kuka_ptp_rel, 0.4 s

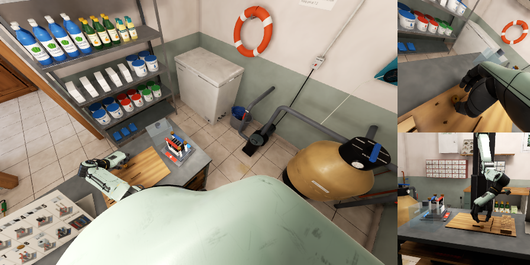R joints -20 31 55 -37 -83 87, 699 103 68, 0 0 -100, 46 -89 0, 39, tips 19 27 149, 31 86 150, 9 85 150, -13 49 80. Torso joints 831. Base. Camera 84 -48 940, 43 -39 -82, -67 -74 0

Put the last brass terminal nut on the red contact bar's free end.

PTP_REL {A1 -0.36, A2 5.99, A3 -15.51, A4 -0.74, A5 2.48, A6 12.02}
GRIP(38.9)
